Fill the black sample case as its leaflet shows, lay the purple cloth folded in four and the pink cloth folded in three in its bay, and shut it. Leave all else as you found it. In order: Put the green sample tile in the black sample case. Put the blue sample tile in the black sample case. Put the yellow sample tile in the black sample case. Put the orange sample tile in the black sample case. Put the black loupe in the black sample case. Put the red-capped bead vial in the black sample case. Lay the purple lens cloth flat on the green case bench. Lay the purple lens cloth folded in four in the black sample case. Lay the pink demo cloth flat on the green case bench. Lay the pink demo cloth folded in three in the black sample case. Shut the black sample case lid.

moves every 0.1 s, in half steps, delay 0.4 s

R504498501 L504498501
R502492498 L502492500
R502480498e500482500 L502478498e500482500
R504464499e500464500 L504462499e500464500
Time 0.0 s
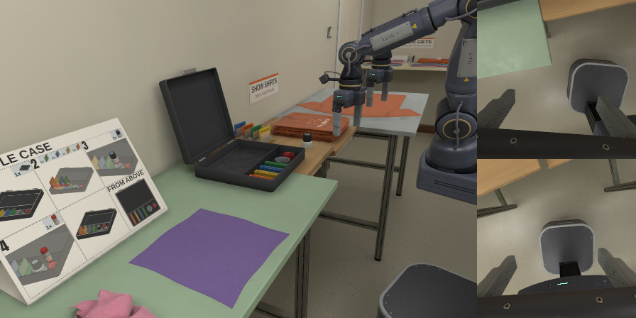C521 R630579586500600500571500570110e704494592 L583584519501600500571500570110e645493483

R504454501e500456500 L504456499e500456500
R504458501e500458500 L504458501e500458500
R502468500e498464500 L502468500e498464502
R502484500e498480500 L502484500e498480502
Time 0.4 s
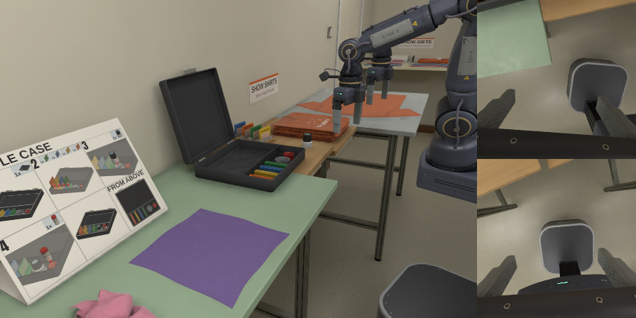C521 R630576586500600500571500570110e704493592 L583580519501600500571499570110e645491483

hold
hold
hold
hold
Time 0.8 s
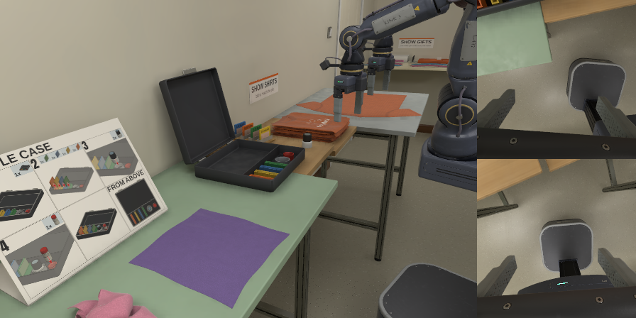C521 R630568586500600500571500570110e704484591 L583573519501600500571500570110e645482483

hold
B506500500
B518500500
B531500500
B544500500
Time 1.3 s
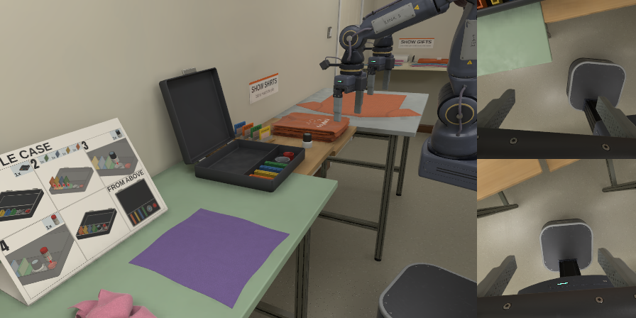C521 R630568586500600500571500570110e703483591 L583573519501600500571500570110e645482483

B552500500
B557500500
B560500499
B561499499
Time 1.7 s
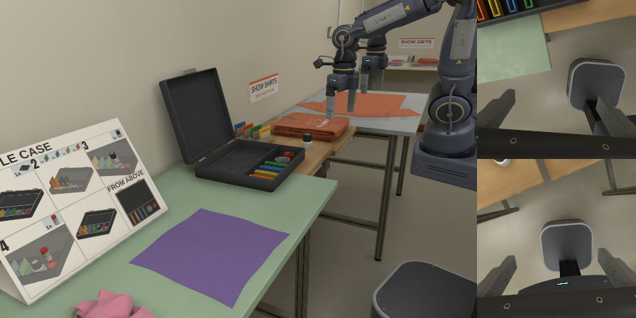C521 R623567592500600500571500570110e698483597 L577572525500600500571500570110e640482488

B558499500
B549500500
L507496495 B540500500
B527500500
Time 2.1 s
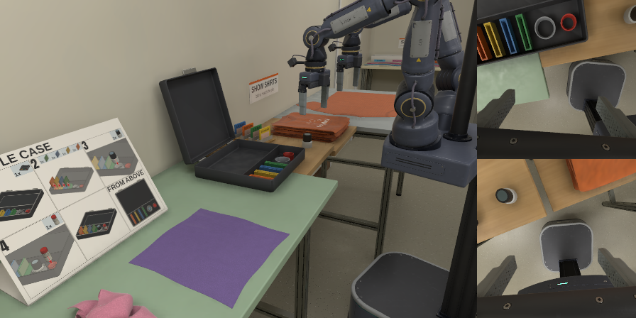C521 R605568611500600500571500570110e681483614 L559573544501600500571499570110e623482506

B515500500
hold
hold
hold
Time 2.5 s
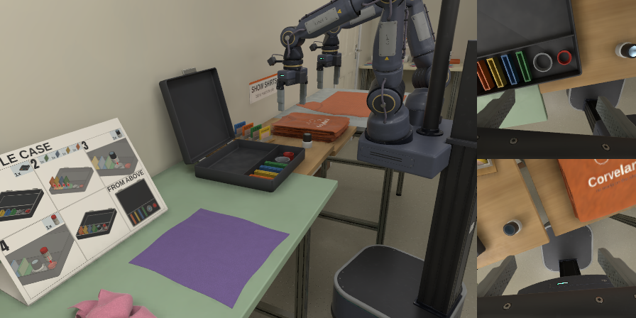C521 R591568626500600500571500570110e666483630 L545573559501600500571499570110e608482522

hold
hold
hold
hold
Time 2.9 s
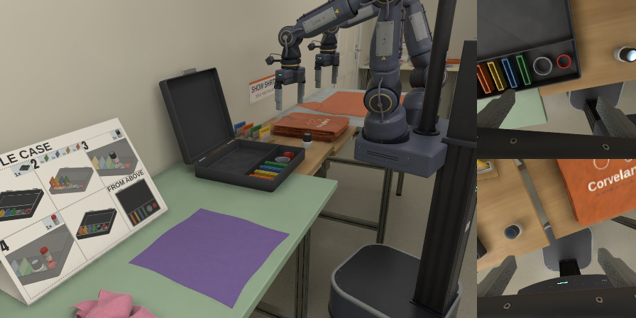C521 R590567627500600500571500570110e664483632 L544572560501600500571499570110e606482524

R520502511 L500502510500492500497
R536508522 L492508525500484500490
R548512531 L488514538500476500500
R552512534 L484518546500468502484
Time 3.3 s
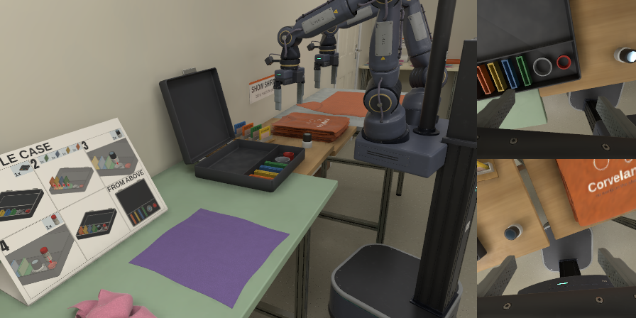C521 R590568627500600500571500570110e663483633 L543573560501600500571500570110e605482524

R554510534 L483520550500466502500
R554510532 L483520550502466500489
R554512532 L483518550502464500500
R553512530 L483518550500464500494
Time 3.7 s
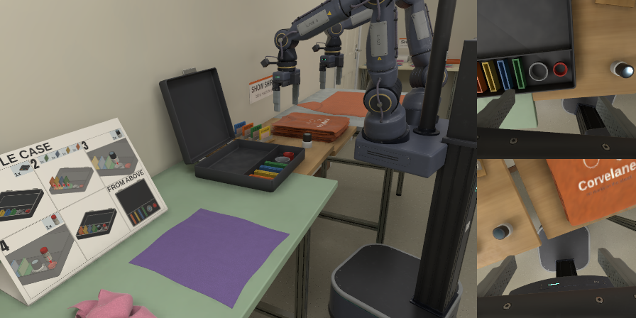C521 R597570632500600500571500570110e669482635 L541575566501600500560500580106e600482527

R543508526 L483520550500466500500
R533506519 L483520550502466502493
R518502510 L483520548502466502500
L481520549500464500494
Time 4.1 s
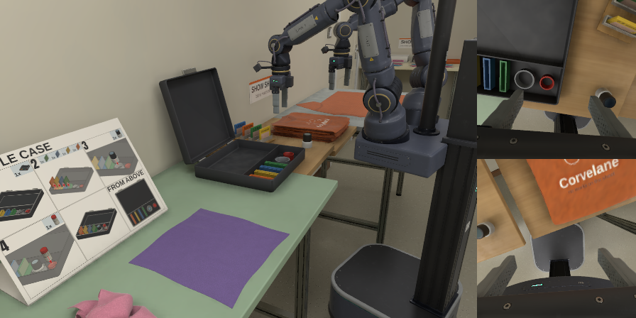C521 R608573640500600500571500570110e678480638 L536580577501600500537500593082e591484533

L481520549500464500500
L483518550502466500494
R502500498 L483518548502466502500
L483520548500466502493
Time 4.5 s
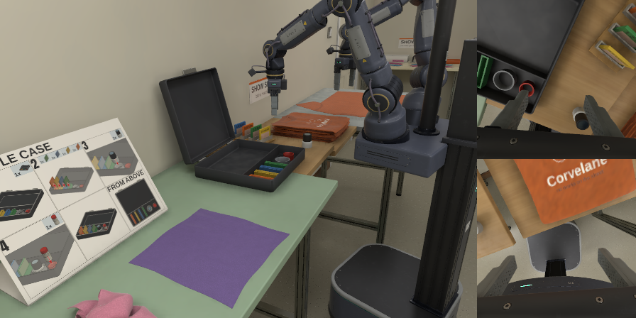C521 R614574643500600500571500570110e684480639 L532585588500600500511500599069e582486540

L483520551500466500500
L481520549502466500494
L481520549502464500500
L483518548500466500493
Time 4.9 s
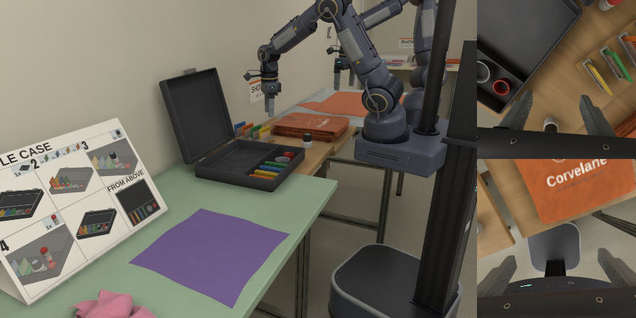C521 R614574643500600500571500570110e684480639 L527589599500600500484500599057e575490549

L483518548500466502500
L481518547502466502494
L481520551502466500500
L483520548500466500495
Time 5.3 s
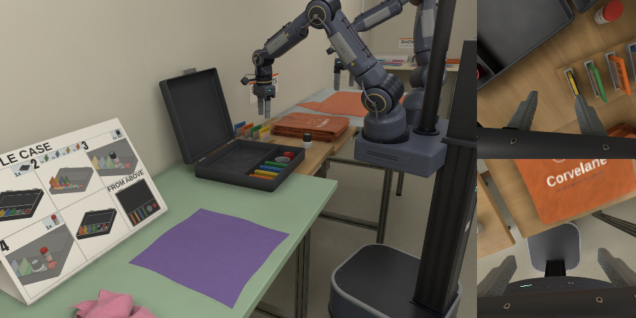C521 R614574643500600500571500570110e684480639 L523594610501600500458500591044e570495560

L484518544500468502500
L486514538502472502500
L490510526502482500500
L496506518500488500500
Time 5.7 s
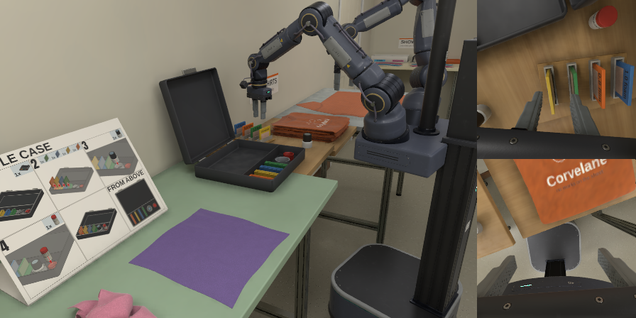C521 R614574643500600500571500570110e684480639 L518599621500600500436500577032e566500570

L498502508
hold
hold
L502498500
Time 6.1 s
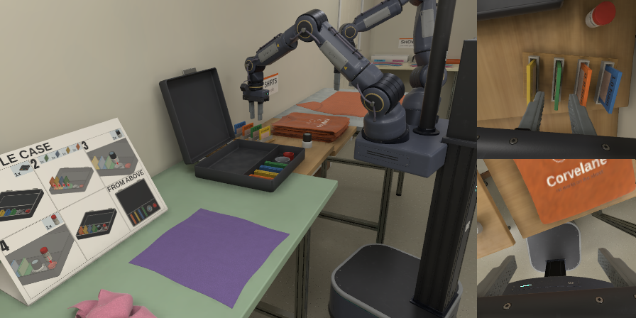C521 R614574643500600500571500570110e684480639 L515602629500600500423500564032e564506578

L502498500
L502498500500498500500
R504498499 L502498498
hold
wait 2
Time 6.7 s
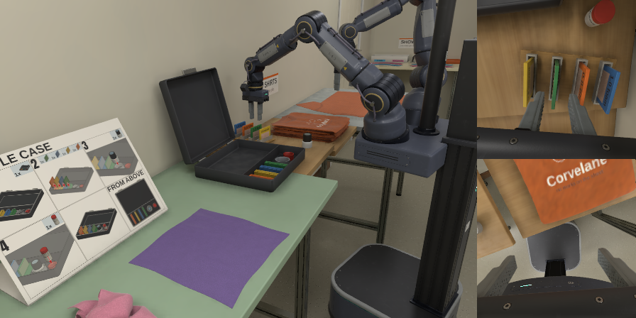C521 R614574643500600500571500570110e684480639 L515602630500600500422500563032e564507580

L502514498502502500500
L502532498
L503542497500502500500
L502544498
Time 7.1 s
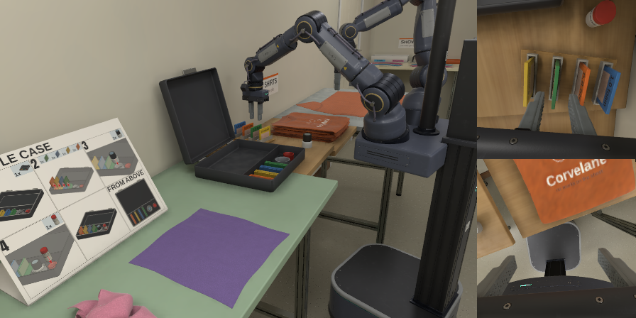C521 R614574643500600500571500570110e684480639 L515602630500600500422500562032e564507580

L504538499500502500500
L504528499
L502512498
hold
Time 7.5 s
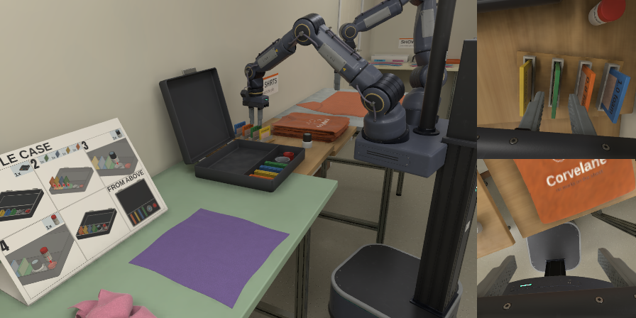C521 R614574643500600500571500570110e684480639 L515610629500600500423500563032e562509581

hold
L502498498500500500468
hold
hold
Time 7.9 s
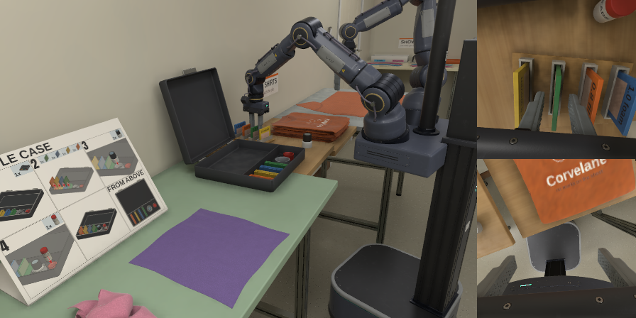C521 R614574643500600500571500570110e684480639 L516615629500600500423500564032e561512582

hold
hold
hold
hold
hold
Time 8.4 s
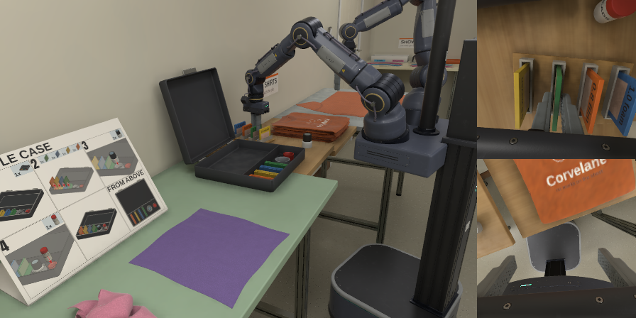C521 R614574643500600500571500570110e684480639 L516615629500600500423500564006e561512582

hold
hold
L502496498
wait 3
L502476500
L502450498
L504422493
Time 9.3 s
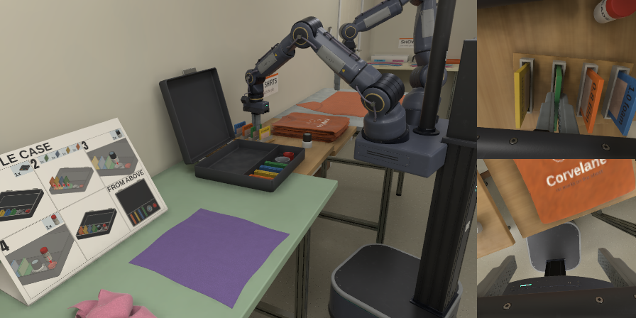C521 R614574643500600500571500570110e684480639 L516615629500600500423500564005e561512582

L506412483500502500500e518462465
L507430467500514500500
L510458447500526500500
L515484434500532500500
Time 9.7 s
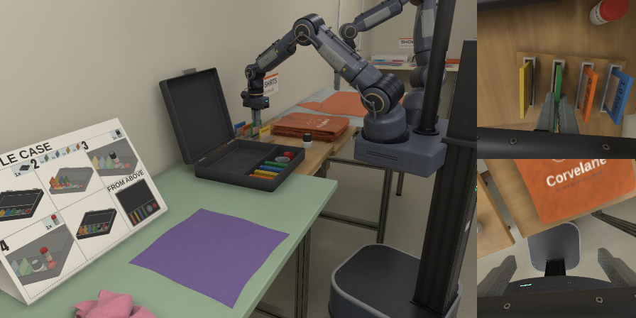C521 R614574643500600500571500570110e684480639 L516608629500600500423500564005e562509581

L515496423500536500500
L516500419498536500500
L514502417498536500500
L515502421500534500500
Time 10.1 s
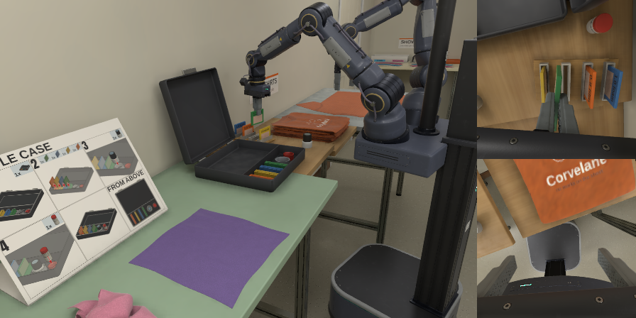C521 R614574643500600500571500570110e684480639 L517595620500600501432499574005e566501572

L514502419500536500500
L514500419500534500500
L516502419498534500500
L516502419498536502500
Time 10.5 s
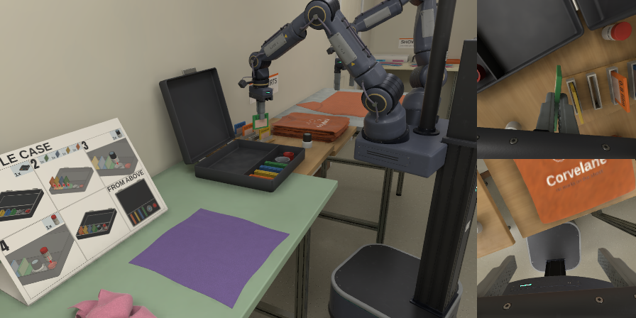C521 R614574643500600500571500570110e684480639 L520596603500600500455500589005e569495559

L515500421500536502500
L515500421500534500500
L516502419498534500500
L516502419498536500500
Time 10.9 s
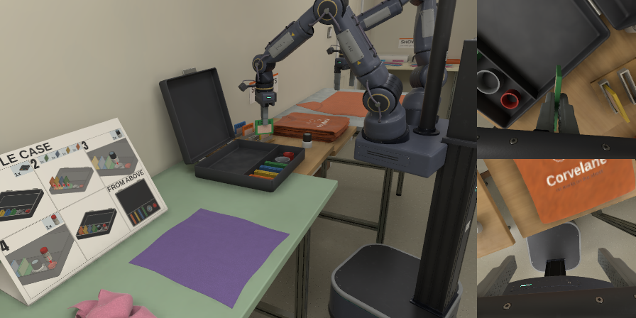C521 R614574643500600500571500570110e684480639 L523596585500600500480500598005e573491547

L516502419500536500500
L514500419500536500500
L515500421498534500500
L516502428498532500500
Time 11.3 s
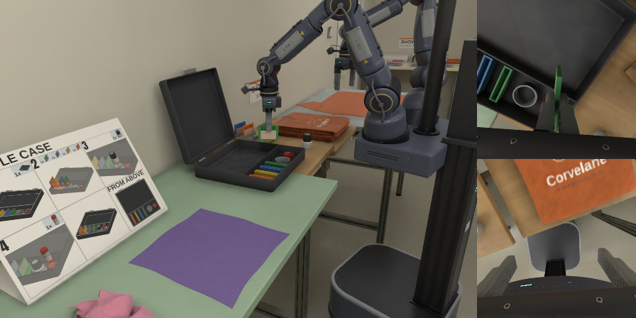C521 R614574643500600500571500570110e684480639 L526597567500600500507500600005e578489538

L511502439500528502500
L508500453500522502500
L509498469498514500500
L506498483
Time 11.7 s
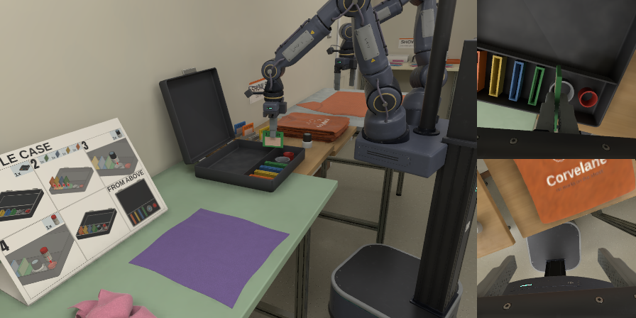C521 R614574643500600500571500570110e684480639 L529598550500600500533500594005e584487532

L504498493500502500500
hold
hold
L504516501
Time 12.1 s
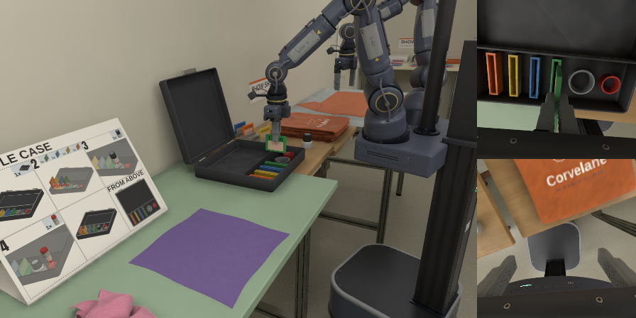C521 R614574643500600500571500570110e684480639 L530598541500600500546500589005e587486530

L504534501
L504542499
L504544499
L504540501
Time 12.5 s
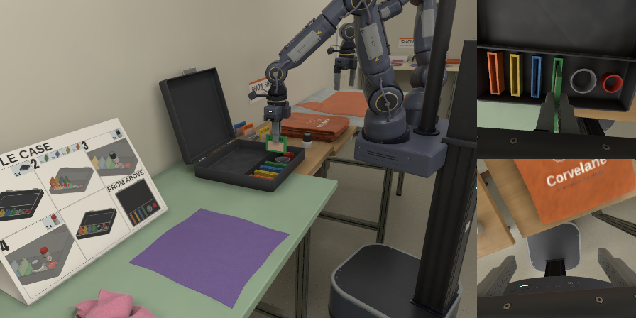C521 R614574643500600500571500570110e684480639 L530598541500600500547500588005e587486530

L502538500
L502532498
L502526500500500500517
L502512500
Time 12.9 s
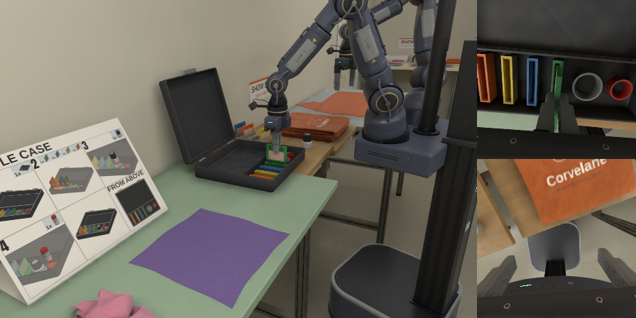C521 R614574643500600500571500570110e684480639 L530608541500600500547500588005e581489531

hold
hold
hold
hold
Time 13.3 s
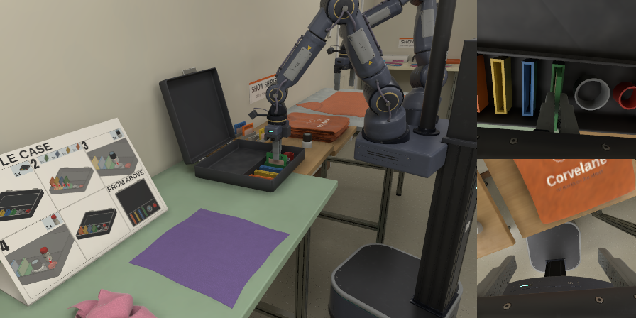C521 R614574643500600500571500570110e684480639 L530615541500600500547500589005e575492532

hold
hold
L504474499
L503448503500500500504
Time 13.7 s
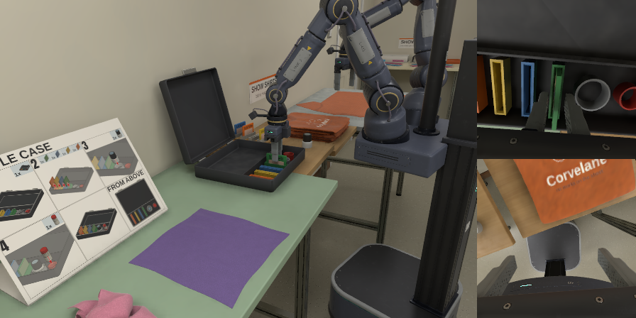C521 R614574643500600500571500570110e684480639 L530615541500600500547500588022e575492532

L502428519500500502500
L500422539502502502513
L499448571503504503500
L496482595503506503509
L495496607503506505500
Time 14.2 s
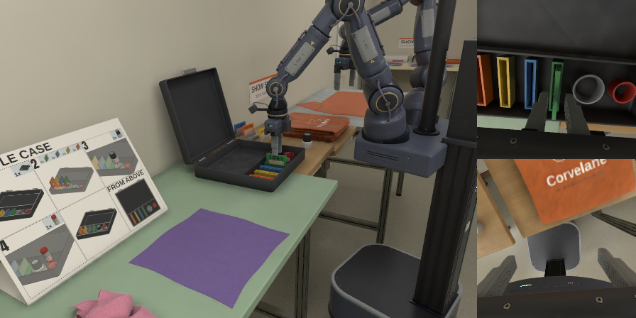C521 R614574643500600500571500570110e684480639 L530608541500600500547500589022e579490531

L494498609503506505509
L497498608503506505500
L496498610503506505509
L495498607505506505500e468516536
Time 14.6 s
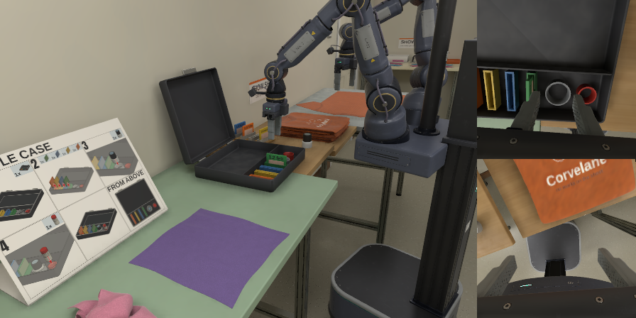C521 R614574643500600500571500570110e684480639 L529599558497600502550500587044e584487532

L494498609505506505510e467518540
L493498607505506507500
L489500608505506507509
L480500602503506505500
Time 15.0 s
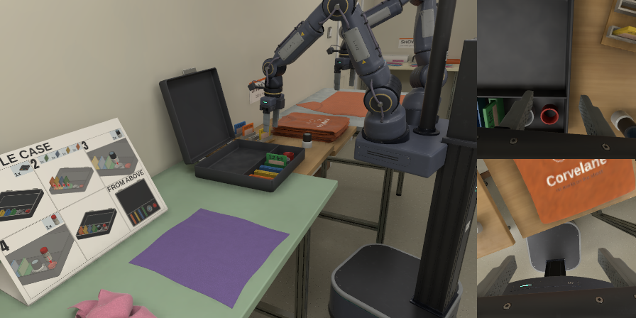C521 R614574643500600500571500570110e684480639 L528599582494600504553500585062e578489540

L470500602503506505505
L458502597505506505500
L447504593505506505505
L438506585503506505500
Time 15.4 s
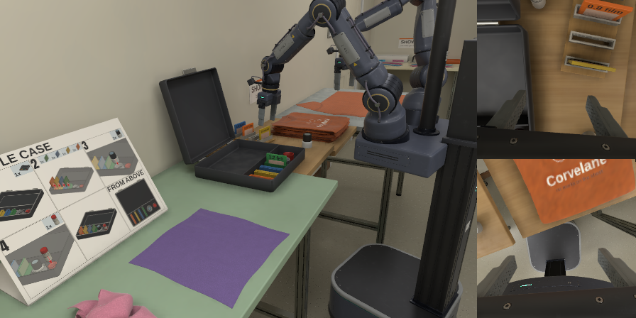C521 R614574643500600500571500570110e684480639 L525599606490599507557500582081e571493550

L432506577503504505504
L434506567503504505500
L440504560503504505500
L455502545503504505500
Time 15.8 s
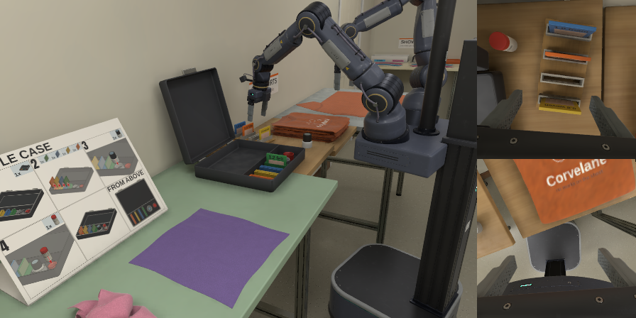C521 R614574643500600500571500570110e684480639 L514600627488599510561500580091e563501564

L471502530
L487500513
L497498503
hold
